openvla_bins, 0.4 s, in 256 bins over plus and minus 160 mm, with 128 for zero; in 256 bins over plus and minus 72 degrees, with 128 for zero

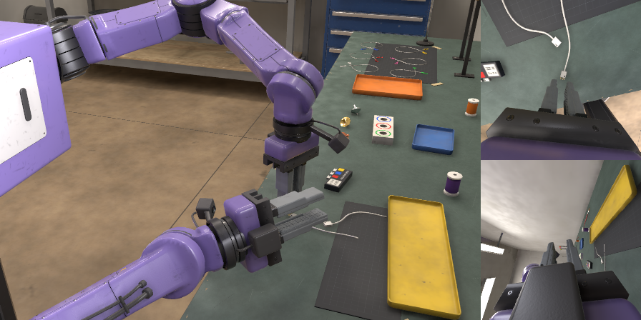R 104 65 713, 90 -32 31, 21 92 34, 23. L 90 64 928, 0 89 46, -72 32 -62, 17. Camera 1381, 0 -88 -47

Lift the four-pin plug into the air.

128 128 128 128 128 128 63 128 144 136 128 132 130 47
